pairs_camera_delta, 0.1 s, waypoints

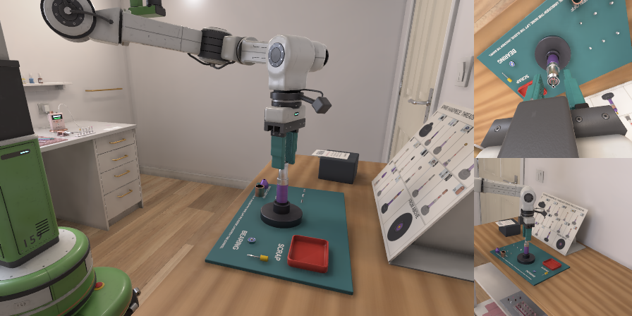R 106 6 618, 0 96 29, 64 -23 74, 37. Base. Camera 340, 0 -96 -29

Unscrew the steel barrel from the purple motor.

position x=+0 y=+30 z=+9 rotation rx=+0.2 ry=+0.8 rz=+0.3 | base forward=+0 left=+0 turn_left=+0.0
